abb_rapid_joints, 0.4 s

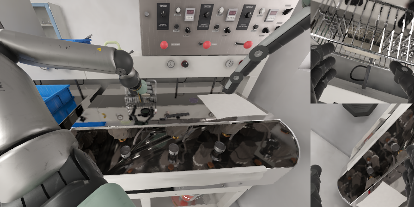R joints 163 8 -128 81 77 108 -144, 336 7 285, 0 0 -100, 0 100 0, 126, tips 0 -75 145, 23 74 147, 0 74 147, -23 74 147. L joints 8 127 2 131 -63 -15 98, 500 506 57, 62 43 -65, -70 68 -22, 85, tips 0 53 145, 23 -50 147, 0 -50 147, -23 -49 147. Torso joints 811. Camera 119 63 349, 63 56 -54, 67 -75 0
T_ROB_R: MoveAbsJ [163.4,7.9,-128.0,81.2,76.5,108.3,-144.1], vmax, fine, tool0;
T_ROB_R: g_MoveTo 126.1;
T_ROB_R: Set_thumb [0.0,-75.3,145.1];
T_ROB_R: Set_index [23.0,73.6,146.7];
T_ROB_R: Set_middle [0.0,73.6,146.7];
T_ROB_R: Set_ring [-23.0,73.6,146.7];
T_ROB_L: MoveAbsJ [8.3,127.4,2.0,131.0,-63.1,-14.6,98.2], vmax, fine, tool0;
T_ROB_L: g_MoveTo 84.8;
T_ROB_L: Set_thumb [0.0,52.7,144.9];
T_ROB_L: Set_index [23.0,-49.8,146.5];
T_ROB_L: Set_middle [0.0,-49.8,146.8];
T_ROB_L: Set_ring [-23.0,-49.3,146.9];
Set_torso [810.6];

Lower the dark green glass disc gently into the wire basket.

T_ROB_R: MoveAbsJ [163.3,7.8,-128.0,81.1,76.5,108.3,-144.1], vmax, fine, tool0;
T_ROB_L: MoveAbsJ [13.5,132.3,7.8,134.9,-67.6,0.2,100.7], vmax, fine, tool0;
T_ROB_L: g_MoveTo 80.4;
T_ROB_L: Set_thumb [0.0,48.9,144.9];
T_ROB_L: Set_index [23.0,-46.2,146.5];
T_ROB_L: Set_middle [0.0,-46.8,146.8];
T_ROB_L: Set_ring [-23.0,-46.3,146.9];
